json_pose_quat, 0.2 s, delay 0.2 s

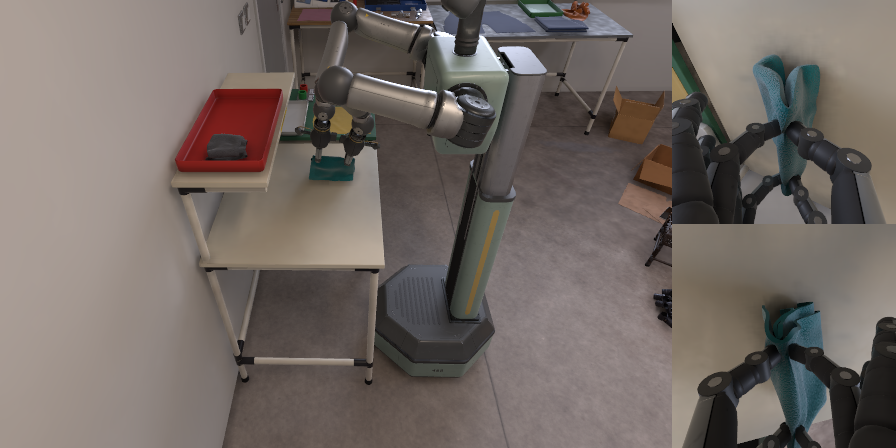R 504 -166 112, 15 -20 -97, -3 -98 20, 3, tips 0 -11 143, 23 89 140, 0 10 146, -23 87 142. L 394 -165 110, 24 -43 -87, 12 90 -41, 1, tips 0 11 143, 23 -78 145, 0 -8 146, -23 -77 145. Base. Camera 366 1243 1039, 4 -74 -67, -100 -3 -2
{"right": {"position": [0.504, -0.166, 0.112], "rotation": [0.102, 0.992, -0.005, 0.077], "gripper": 0.003, "thumb": [0.000, -0.011, 0.143], "index": [0.023, 0.089, 0.140], "middle": [0.000, 0.010, 0.146], "ring": [-0.023, 0.087, 0.142]}, "left": {"position": [0.394, -0.165, 0.110], "rotation": [0.134, 0.034, 0.966, -0.218], "gripper": 0.001, "thumb": [0.000, 0.011, 0.143], "index": [0.023, -0.078, 0.145], "middle": [0.000, -0.008, 0.146], "ring": [-0.023, -0.077, 0.145]}, "base": [0.000, 0.000, 0.000]}

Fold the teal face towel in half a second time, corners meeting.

{"right": {"position": [0.504, -0.099, 0.074], "rotation": [0.087, 0.993, -0.001, 0.077], "gripper": 0.000, "thumb": [0.000, 0.010, 0.132], "middle": [0.000, -0.025, 0.124], "ring": [-0.023, 0.089, 0.139]}, "left": {"position": [0.393, -0.099, 0.071], "rotation": [0.134, 0.032, 0.969, -0.202], "gripper": 0.000, "thumb": [0.000, -0.008, 0.133], "middle": [0.000, 0.026, 0.123], "ring": [-0.023, -0.078, 0.145]}}
